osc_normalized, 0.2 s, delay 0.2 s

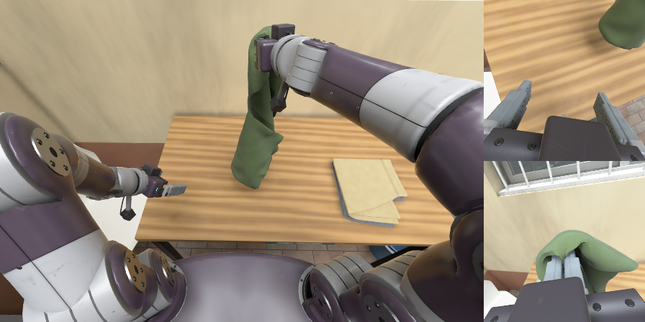R 508 -48 1386, 94 22 -28, 23 -97 0, 7. L 361 233 1039, 51 -32 -80, -52 -85 1, 94. Base. Camera 15 1 1606, 60 1 -80, 1 -100 0

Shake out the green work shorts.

[0.036, -0.021, 0.285, 0.045, -0.166, 0.012, 0.88, -0.045, -0.011, -0.031, -0.028, -0.049, -0.058, -1.00, 0.000, 0.000, 0.000]
